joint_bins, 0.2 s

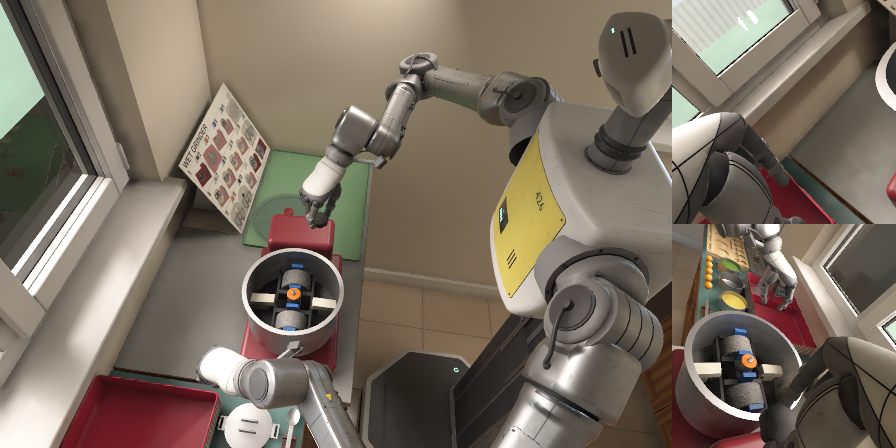R joints 39 62 -54 139 50 -62 29, 489 -140 312, 0 0 -100, 59 81 0, 20, tips 15 26 134, 17 75 135, 7 48 68, -11 46 60. L joints 28 54 -54 111 18 -48 52, 631 224 202, 16 -6 -99, -93 34 -17, 19, tips 15 -26 134, 16 -76 135, 7 -46 80, -11 -44 71. Torso joints 899. Base. Camera 433 550 1101, 2 -65 -76, -99 -12 8

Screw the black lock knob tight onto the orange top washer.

153 103 119 113 144 121 114 11 128 128 128 128 128 128 128 128 128 128 128 128 128 128 128 128 128 128 128 48 128 128 128 128 128 128 128 128 128 128 128 128 128 128 128 128
